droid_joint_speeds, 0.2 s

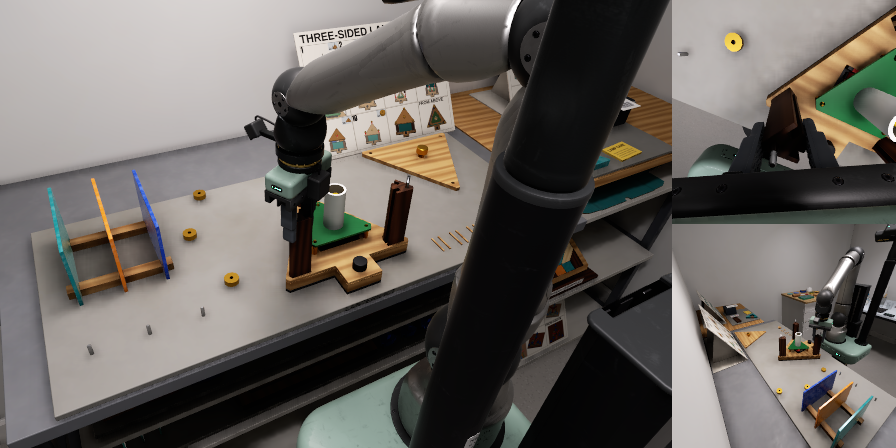R joints -9 -5 7 129 1 56 -14, 353 93 142, 0 0 -100, 50 -87 0, 38. Torso joints 462. Base. Camera -210 366 660, 66 -40 -63, -48 -88 6

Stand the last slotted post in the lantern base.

[0.00, 0.00, 0.00, -0.01, 0.00, 0.01, 0.00, 0.72, 0.000, 0.000, 0.000, 0.00]
